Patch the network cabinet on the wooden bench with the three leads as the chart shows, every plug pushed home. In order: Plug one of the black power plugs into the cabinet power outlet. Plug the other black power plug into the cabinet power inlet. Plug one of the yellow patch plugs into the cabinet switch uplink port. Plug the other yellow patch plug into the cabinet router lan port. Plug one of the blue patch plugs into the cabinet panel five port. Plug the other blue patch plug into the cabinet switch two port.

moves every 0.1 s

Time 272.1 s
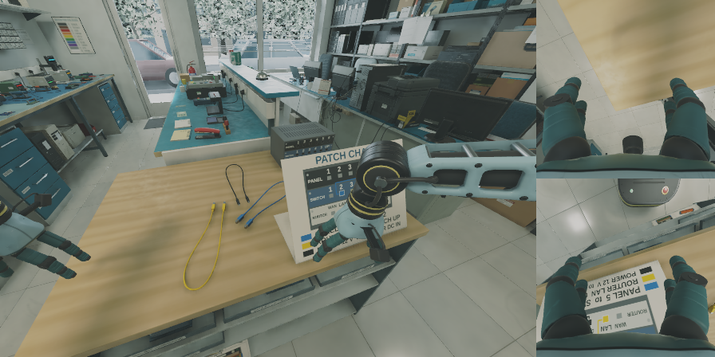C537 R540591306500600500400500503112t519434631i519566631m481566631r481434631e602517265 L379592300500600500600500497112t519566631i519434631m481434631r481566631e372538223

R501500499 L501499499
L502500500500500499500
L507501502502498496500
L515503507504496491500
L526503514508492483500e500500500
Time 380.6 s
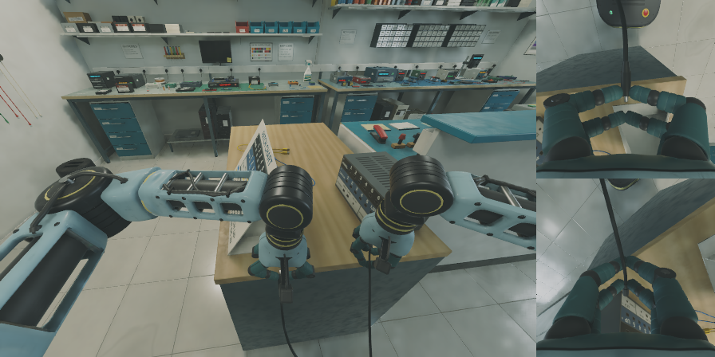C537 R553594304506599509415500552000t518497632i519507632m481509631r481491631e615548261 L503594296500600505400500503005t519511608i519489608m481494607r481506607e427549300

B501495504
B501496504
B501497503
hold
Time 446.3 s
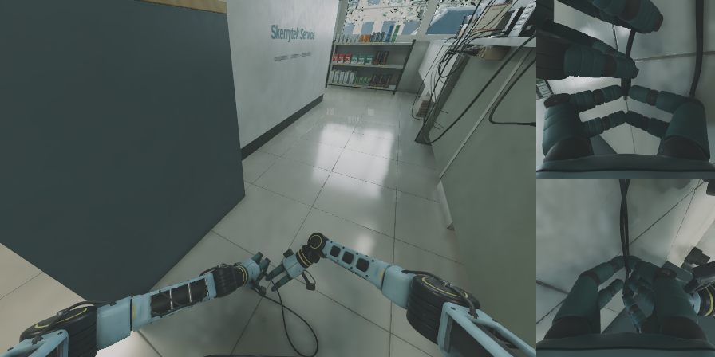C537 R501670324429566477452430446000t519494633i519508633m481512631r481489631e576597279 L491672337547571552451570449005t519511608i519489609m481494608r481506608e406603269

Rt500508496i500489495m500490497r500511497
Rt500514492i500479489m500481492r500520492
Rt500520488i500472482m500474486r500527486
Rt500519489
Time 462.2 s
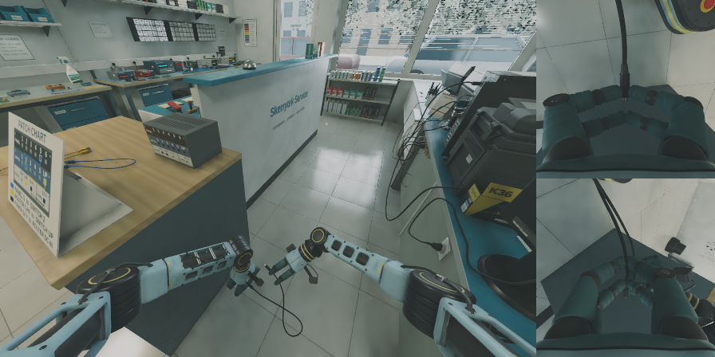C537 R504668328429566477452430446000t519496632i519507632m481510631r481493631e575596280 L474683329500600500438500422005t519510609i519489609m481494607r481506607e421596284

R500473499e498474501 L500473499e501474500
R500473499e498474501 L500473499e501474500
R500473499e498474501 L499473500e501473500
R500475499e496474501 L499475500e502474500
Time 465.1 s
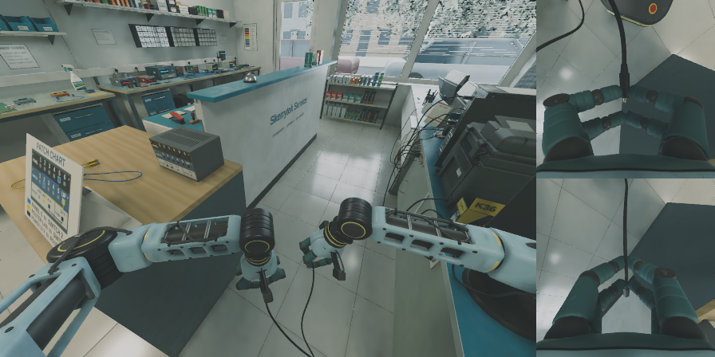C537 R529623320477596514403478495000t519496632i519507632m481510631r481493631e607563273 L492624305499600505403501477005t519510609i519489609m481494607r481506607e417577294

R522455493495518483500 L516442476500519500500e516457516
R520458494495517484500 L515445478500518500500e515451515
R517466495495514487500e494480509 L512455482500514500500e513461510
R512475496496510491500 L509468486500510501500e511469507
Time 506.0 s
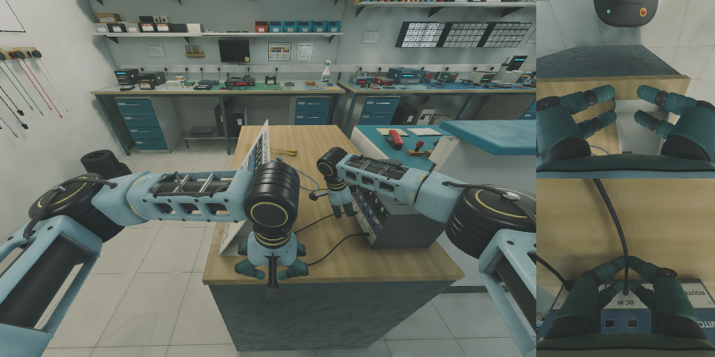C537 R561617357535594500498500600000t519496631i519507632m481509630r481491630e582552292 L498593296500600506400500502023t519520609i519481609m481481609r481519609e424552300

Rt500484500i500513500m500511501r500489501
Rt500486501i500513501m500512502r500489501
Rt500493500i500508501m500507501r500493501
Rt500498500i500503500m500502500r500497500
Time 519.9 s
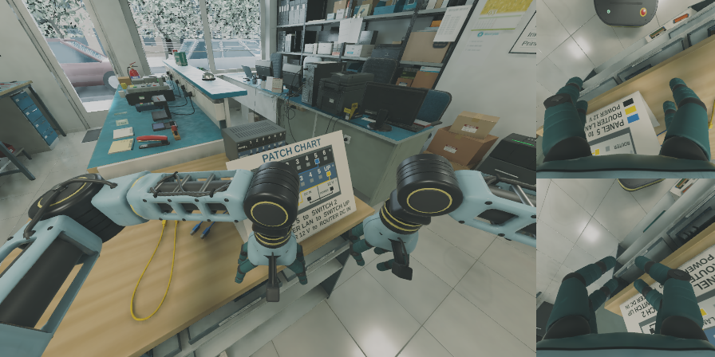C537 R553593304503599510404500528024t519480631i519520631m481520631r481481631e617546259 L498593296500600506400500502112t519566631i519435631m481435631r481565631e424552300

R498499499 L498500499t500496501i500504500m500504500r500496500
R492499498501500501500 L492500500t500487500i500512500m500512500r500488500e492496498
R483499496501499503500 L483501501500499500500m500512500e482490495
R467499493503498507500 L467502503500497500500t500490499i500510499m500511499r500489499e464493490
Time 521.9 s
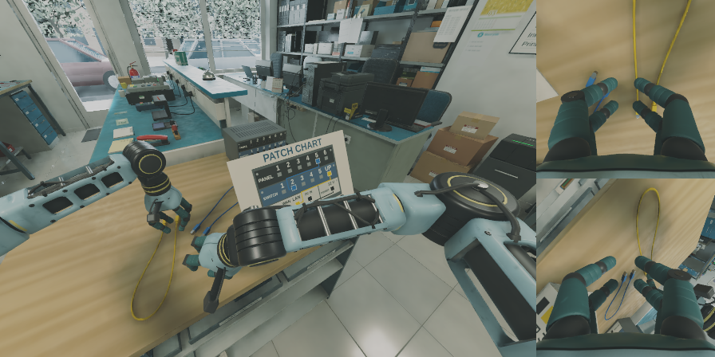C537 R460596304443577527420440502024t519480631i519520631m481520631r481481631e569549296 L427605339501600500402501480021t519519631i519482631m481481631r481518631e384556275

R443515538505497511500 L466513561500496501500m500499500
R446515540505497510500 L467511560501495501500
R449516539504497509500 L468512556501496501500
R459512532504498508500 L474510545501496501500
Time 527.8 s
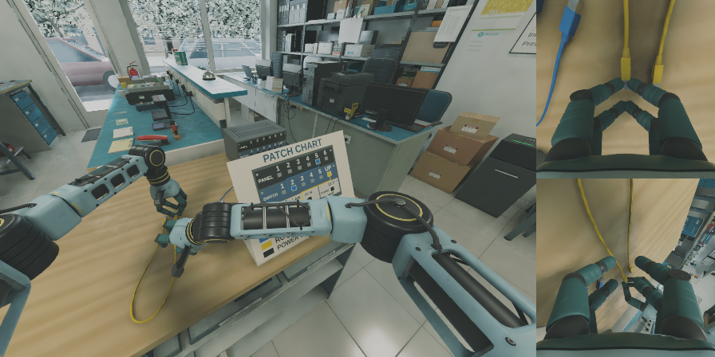C537 R435604322431567529429429494024t519480631i519520631m481520631r481481631e549560297 L416618362509600503404509475001t519509630i519491630m481495630r481505630e395562285

R499504497500500499500 L509493473505505479500
R499504497 L509493472505506478500
R499504498 L510494472504506478500
R499503498 L510494472504506477500
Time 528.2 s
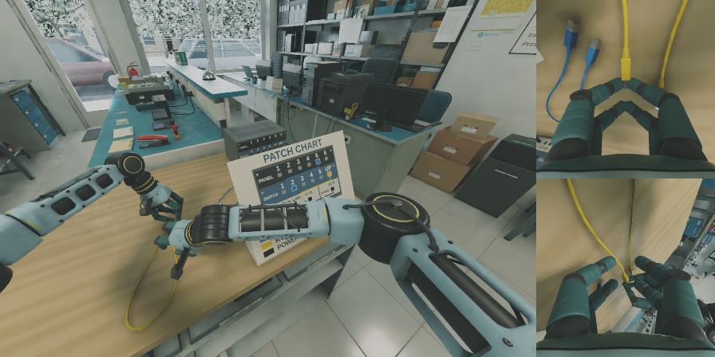C537 R434606321432567529429430494024t519480631i519520631m481520631r481481631e548560297 L419616353532594507407533482001t519509630i519491630m481495630r481505630e385564274

R499503498 L510494473503506477500
R499503498 L510494473503506477500
R499503498 L509495473503505478500
R499503498 L509495475503505479500
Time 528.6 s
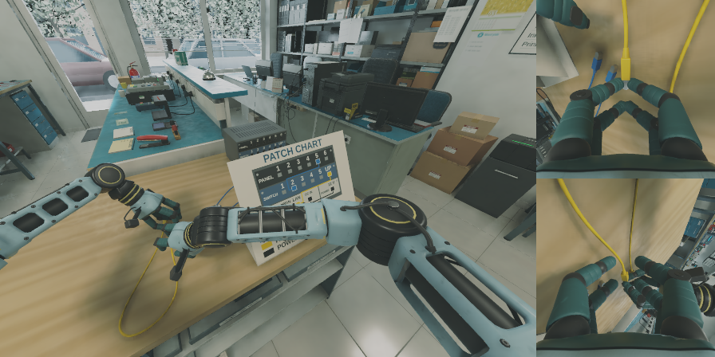C537 R434607321432567529429430494024t519480631i519520631m481520631r481481631e547561297 L423614345555583508418556489001t519509630i519491630m481495630r481505630e379565265

L507496480502504483500
R500501498500500499500 L505496485501503487500
hold
R501500499 L502498495500501496500
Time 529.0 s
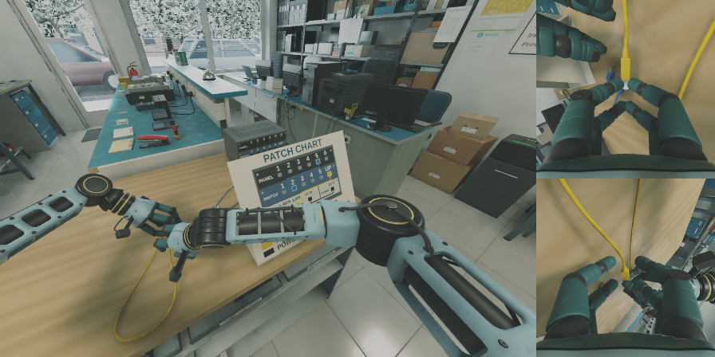C537 R433608321432568529428431495024t519480631i519520631m481520631r481481631e547561297 L425613340568573507427568493001t519509630i519491630m481495630r481505630e376566260

L502499498
hold
hold
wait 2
R502499498
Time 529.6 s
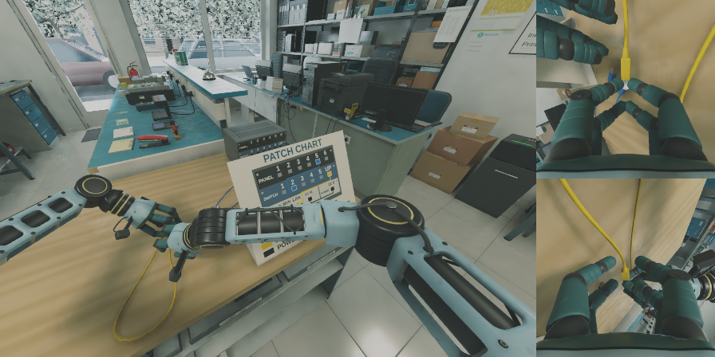C537 R433608321432568529428431495024t519480631i519520631m481520631r481481631e546561297 L425613339569572507428570493001t519509630i519491630m481495630r481505630e376566260

hold
hold
hold
R499502500500499502500
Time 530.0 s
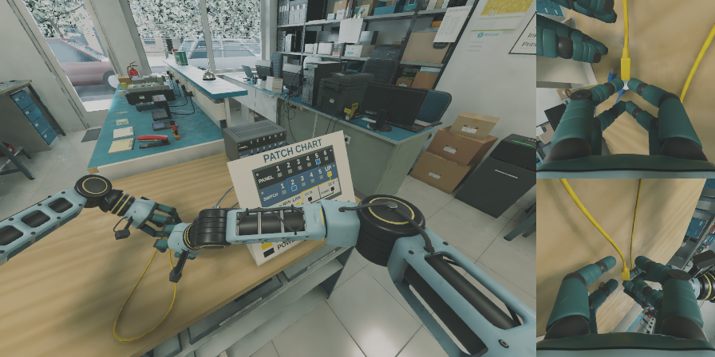C537 R434608321432568529428431495024t519480631i519520631m481520631r481481631e547561297 L425613339569572507428570493001t519509630i519491630m481495630r481505630e376566260

R497504502501498504500
R494508503502497505500
R491510504503496506500
R490511504
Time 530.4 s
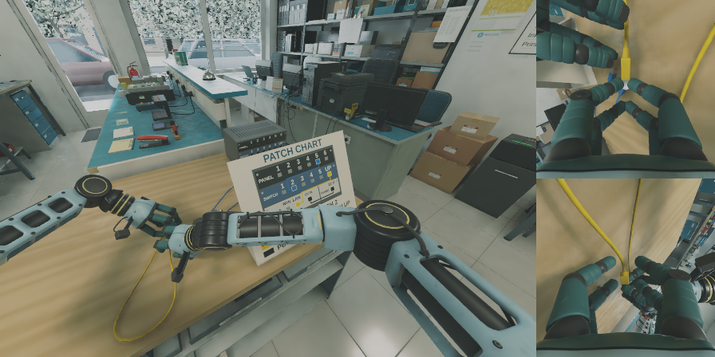C537 R431611322428564527432427491024t519480631i519520631m481520631r481481631e546564296 L425613339569572507428570493001t519509630i519491630m481495630r481505630e376566260

R490510503501498503500
R492508503
R494505502
hold
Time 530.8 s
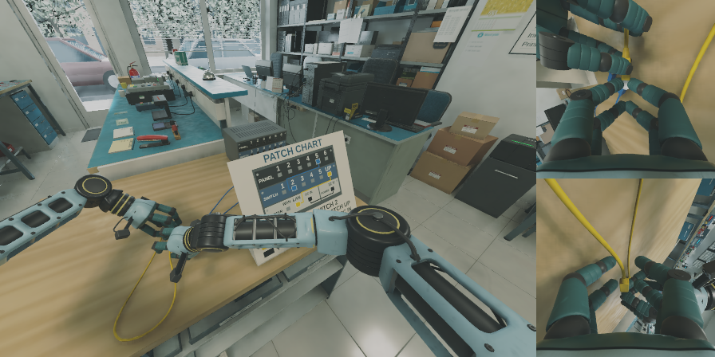C537 R428613324426562527434426490024t519480631i519520631m481520631r481481631e543567295 L425613339569572507428570493001t519509630i519491630m481495630r481505630e376566260

R499501500
hold
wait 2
Rt500505500i500495500m500496500r500505500
R501499498
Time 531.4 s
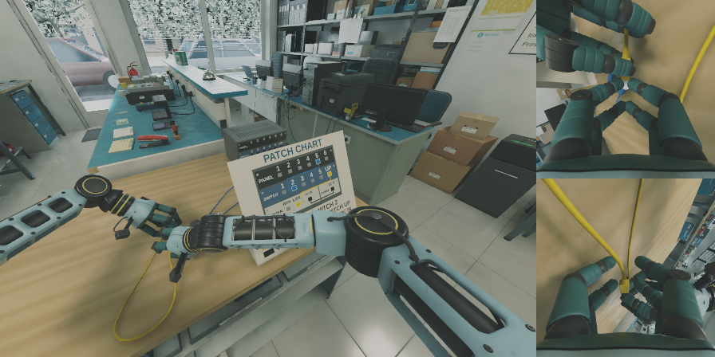C537 R428614324426562527434426490023t519480631i519520631m481520631r481481631e543567295 L425613339569572507428570493001t519509630i519491630m481495630r481505630e376566260

Rt500505500i500495500m500496500r500505500
Rt500505500i500495500m500496500r500505500
Rt500505500i500495500m500496500r500501500
Rt500505500i500495500m500496500
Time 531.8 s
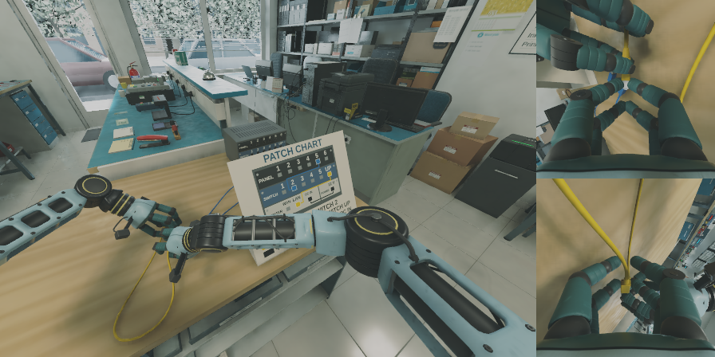C537 R428614324426562527434426490009t519488631i519513631m481514631r481486632e543567295 L425613339569572507428570493001t519509630i519491630m481495630r481505630e376566260

Rt500505500i500495500m500496500
Rt500505500i500495500m500498500
Rt500505500i500495500m500501500
Rt500502500i500497500m500499500r500502499
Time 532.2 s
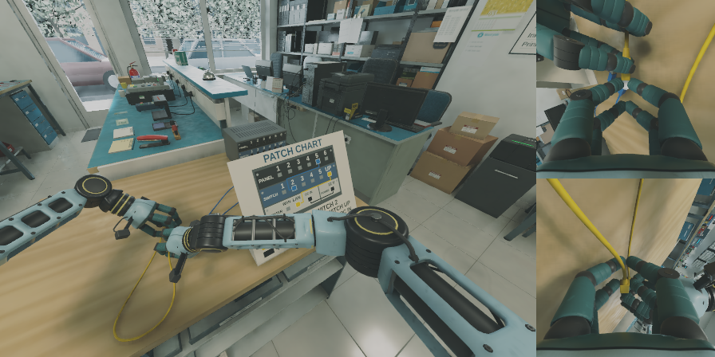C537 R428614323426562527434426490000t519493631i519508631m481513631r481484632e543567295 L425613339569572507428570493001t519509630i519491630m481495630r481505630e376566260

Rt500508496i500488494m500486494r500515494 Li500534476
Rt500518488i500472481m500469482r500532482
Rt500522485i500467475m500465477r500537477
Rt500515491i500475484m500473485r500528485
Rt500517491i500474483m500471483r500530483
Rt500527481i500461465m500458466r500543466
Rt500529478i500459461m500456461r500546461
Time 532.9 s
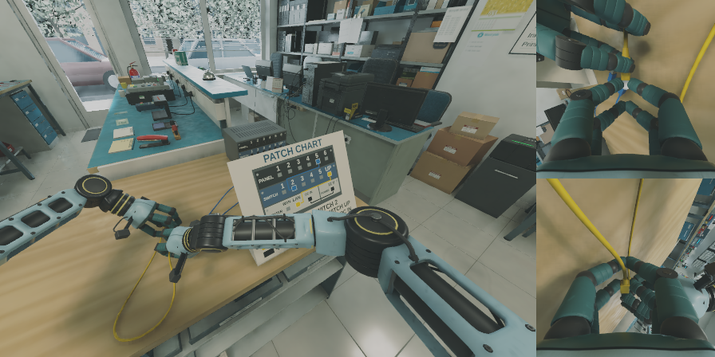C537 R428614324426562527434426490000t519496629i519505630m481510630r481487631e543567295 L425613339569572507428570493001t519509630i519491630m481495630r481505630e376566260

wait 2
Lt500481490i500530480m500527481r500473481
Lt500492497i500514494m500512494r500488494
Lt500501500i500499500m500499500r500501500
Lt500503500i500497500m500497500r500503500
Lt500505500i500496500m500495500r500504500
Lt500510500i500491500m500489500r500511500
Li500491500m500489501
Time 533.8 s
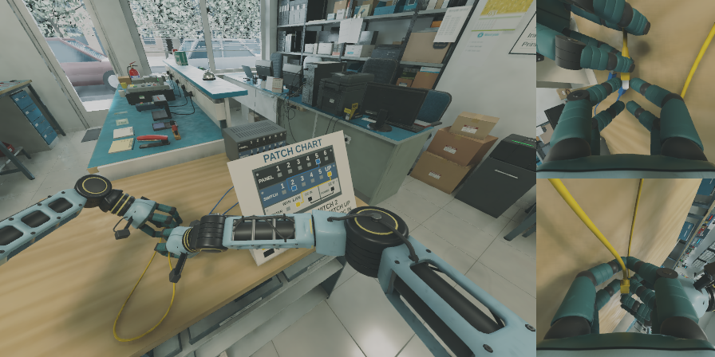C537 R428614323426562527434426490000t519496629i519505630m481510630r481487631e543567295 L425613339569572507428570493012t519514630i519486631m481490630r481510630e376566260

Lt500505501i500494500r500509501
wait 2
Lr500502500
L500498499m500499500
L499497499
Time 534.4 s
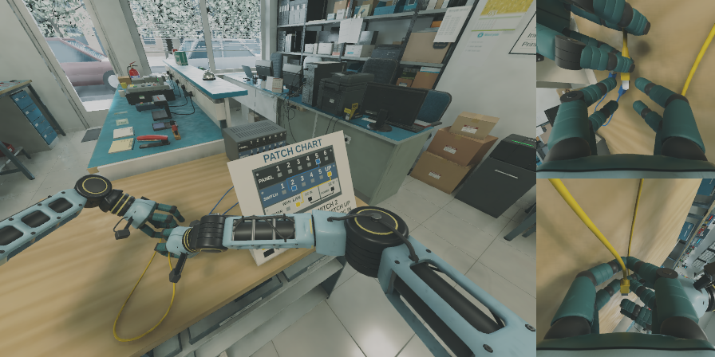C537 R428614323426562527434426490000t519496629i519505630m481510630r481487631e543567295 L425613339569572507428570493023t519520631i519481631m481481631r481519631e376566260

L494492500
L488487502500500501500
L483484507500499504500
L481486511499498509500
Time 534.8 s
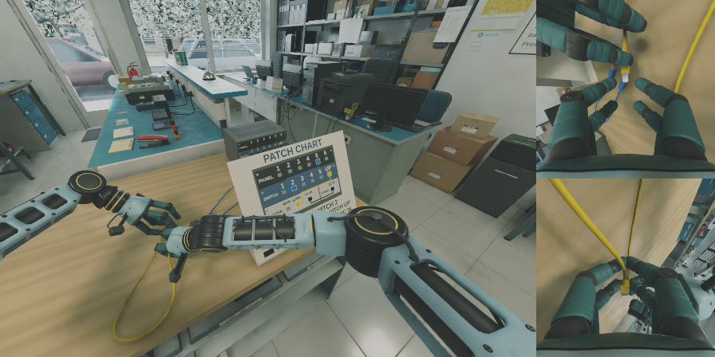C537 R428614324426562527434426490000t519496629i519505630m481510630r481487631e543567295 L422609340568573507428569493023t519520631i519481631m481481631r481520631e376565260

L483491515498497514500
L485497518498496518500e509493521
L487501520497495521500
L488503521497495523500
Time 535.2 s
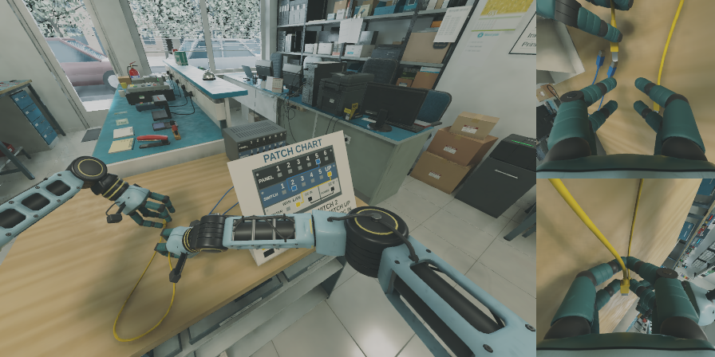C537 R428614324426562527434426490000t519496629i519505630m481510630r481487631e543567295 L416608346554584507417555489023t519519631i519480631m481481631r481520631e379563266

L489503521497495523500
L489503522497495523500
L489503522496495523500
L489504522496494524500
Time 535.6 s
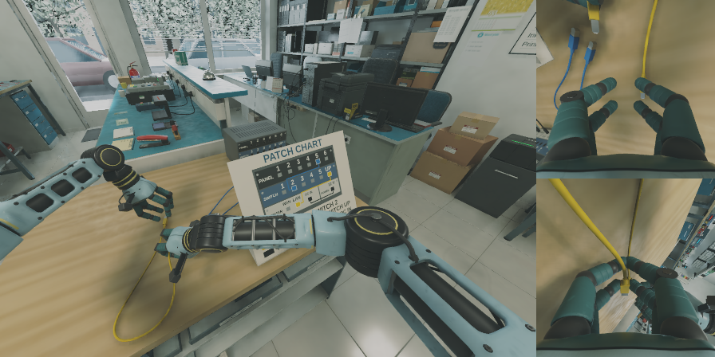C537 R428614323426562527434426490000t519496629i519505630m481510630r481487631e543567295 L411610354531595505407532482023t519519631i519480631m481481631r481520631e384562274

L489504521496494523500
L489504520496495522500
L491502516496496518500
L494501512497497514500
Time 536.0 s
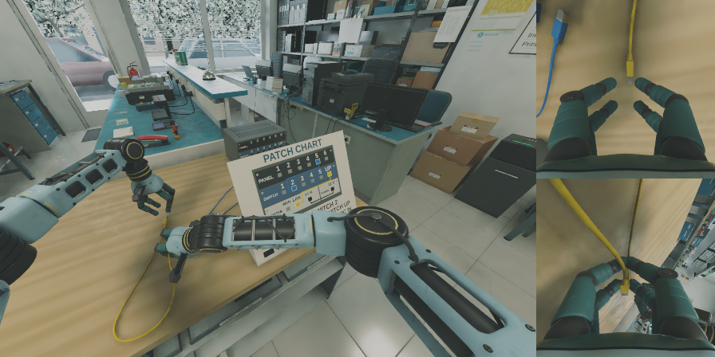C537 R427614323426562527434426490000t519496629i519505630m481510630r481487631e543567295 L407611360510599502403510476023t519519631i519480631m481481631r481520631e392560283

L497500507499498509500
R501499498
hold
hold
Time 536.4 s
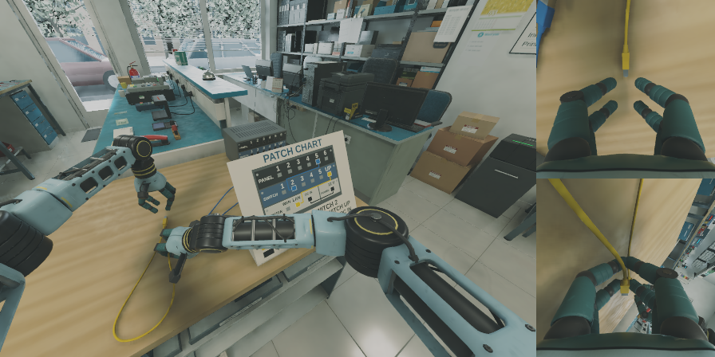C537 R427614323426562527434426490000t519496629i519505630m481510630r481487631e543567295 L405611362501600500403501474023t519519631i519480631m481481631r481520631e395559286

hold
L501505498500500501500
L501510498
L501517498500499501500
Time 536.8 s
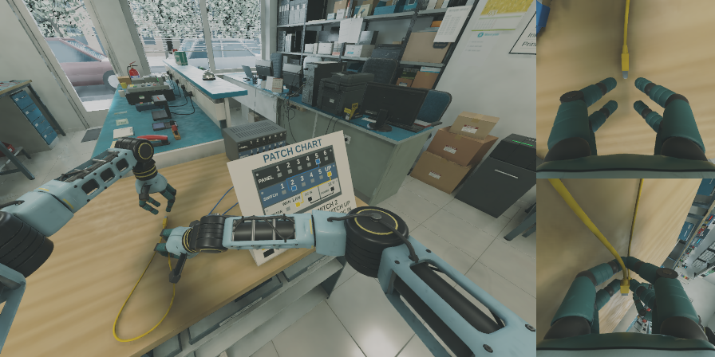C537 R427614323426562527434426490000t519496629i519505630m481510630r481487631e543567295 L405614362500600500403500474023t519519631i519480631m481481631r481520631e395560286

L502520498
L502520498500499500500
L501517498
L501512499
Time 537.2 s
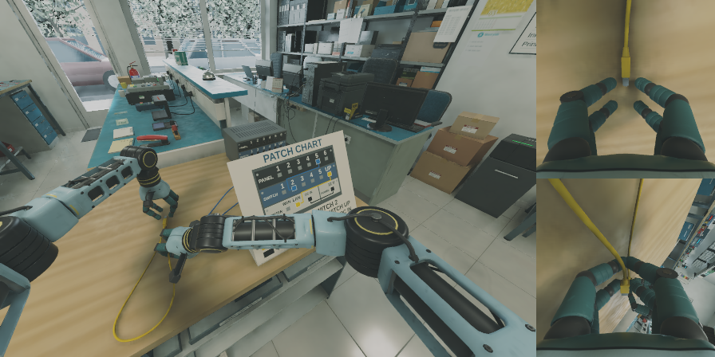C537 R427614323426562527434426490000t519496629i519505630m481510630r481487631e543567295 L405620362500600500404500473023t519519631i519480631m481481631r481520631e396562286

L501509499
hold
hold
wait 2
Lt500495500i500504500m500505500r500495500
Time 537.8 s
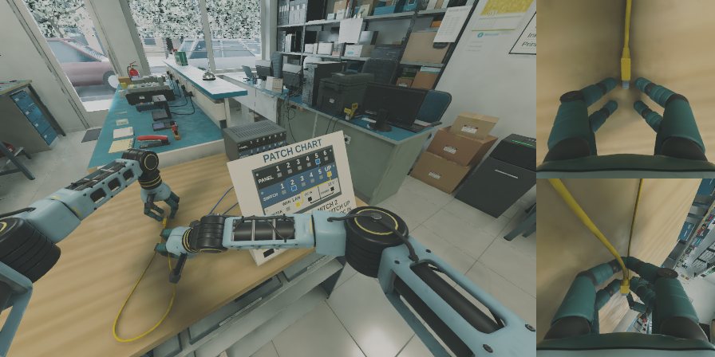C537 R427614323426562527434426490000t519496629i519505630m481510630r481487631e543567295 L405622362500600500404500473023t519520631i519480631m481481631r481520631e396563286

hold
Li500504500
Lt500494500i500504500m500505500r500495500
L502501499i500504500m500505500r500495500
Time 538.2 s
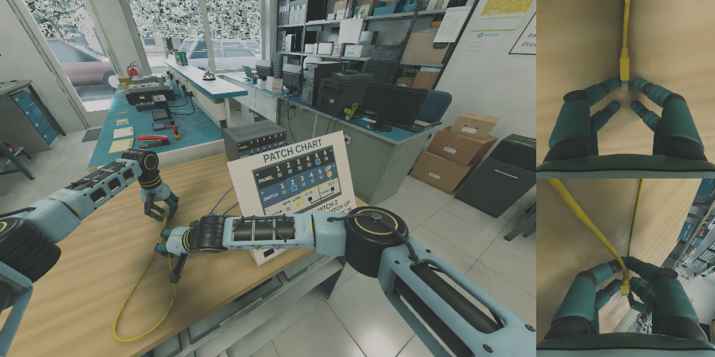C537 R427614323426562527434426490000t519496629i519505630m481510630r481487631e543567295 L405622362499600500404499473016t519517632i519485631m481486631r481515631e396563286

Lt500494499i500504500m500505500r500495500
Lt500493499i500504500m500505500r500495500
Li500504500m500505500r500495500
Lt500495500i500504500m500505500r500495500
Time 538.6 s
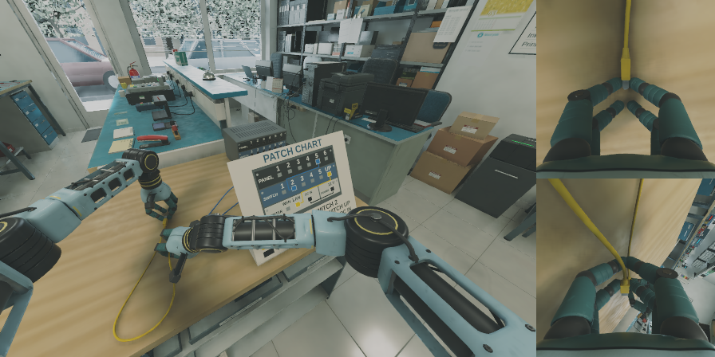C537 R427614323426562527434426490000t519496629i519505630m481510630r481487631e543567295 L405622362499600500404499473006t519511631i519489631m481491631r481509631e396563286

Lt500501500i500499500m500505500r500495500
Lt500495498i500508497m500507497r500493497
Lt500486492i500522488m500520488r500480488
Lt500477487i500533479m500530478r500469478
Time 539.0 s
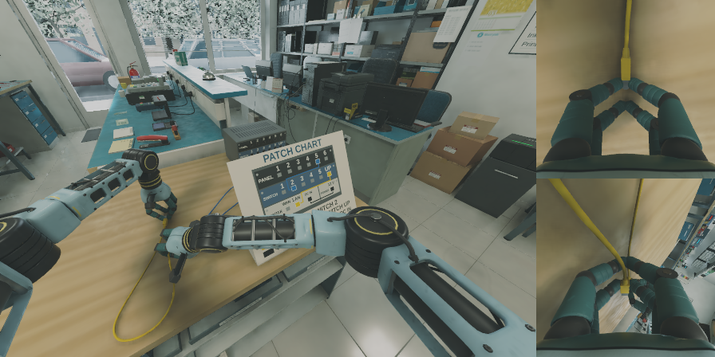C537 R427614323426562527434426490000t519496629i519505630m481510630r481487631e542567295 L405622362500600500404500473002t519509630i519490630m481495630r481505630e396563286

Lt500477486i500534477m500532476r500468476
hold
hold
R506497495500500499500 L501496497t500479488
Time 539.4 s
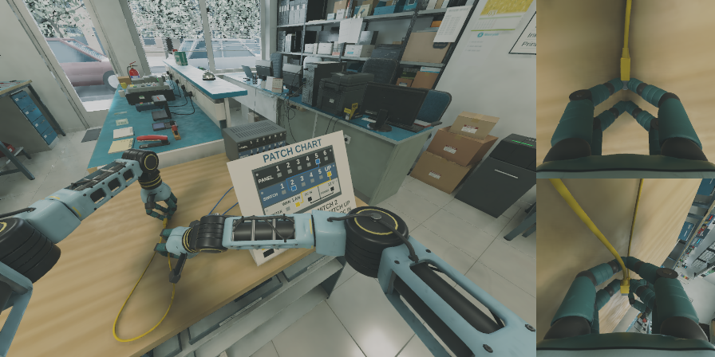C537 R427614323426562527434426490000t519496629i519505630m481510630r481487631e542567295 L405622362500600500404500473001t519508629i519491630m481495630r481505630e396563286

R513494490499501497500 L502490494
R526488480498502494500 L508481484500501500500
R537483472497502492500 L514472473500502500500e479489483
R546479465497502490500e533478506 L521467459500503500500
